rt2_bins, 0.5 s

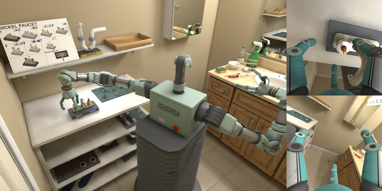R 398 -249 293, 29 95 -9, 95 -30 -4, 142, tips 0 -82 147, 71 41 147, -71 41 147. L -313 631 83, 0 0 -100, 89 45 0, 105, tips 0 61 147, 52 -30 147, -52 -30 147. Base. Camera -793 -466 861, 63 56 -54, 66 -75 -1

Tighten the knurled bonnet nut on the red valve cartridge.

0 128 128 128 128 128 128 0 128 128 128 128 128 128 128 128 128 137 133 128 128 128 128 91 128 124 128 123 130 128 133 131 128 128 128 128
